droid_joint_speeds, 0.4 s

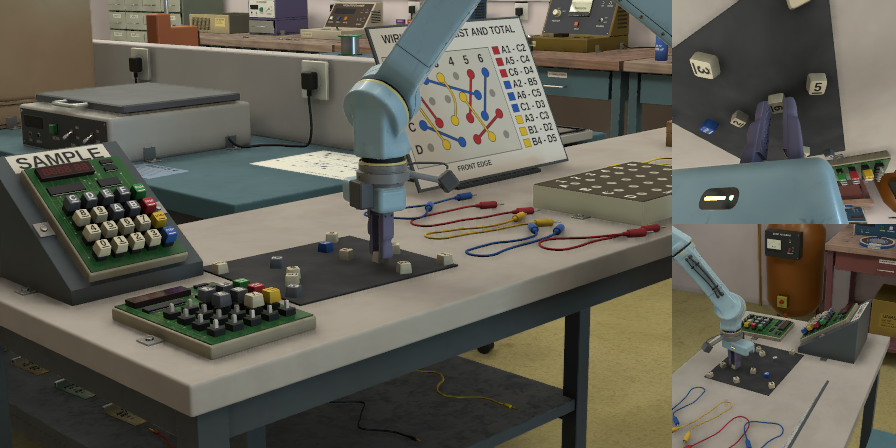R joints 58 44 -8 100 -2 42 -66, 303 -473 890, 0 0 -100, 27 96 0, 15. Torso joints 542. Camera 1334 548 1259, -66 -71 -23, -73 68 -2

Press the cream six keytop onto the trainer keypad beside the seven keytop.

[-0.48, 0.01, -0.39, -0.17, 0.28, 0.28, 1.05, 1.00, -0.002]
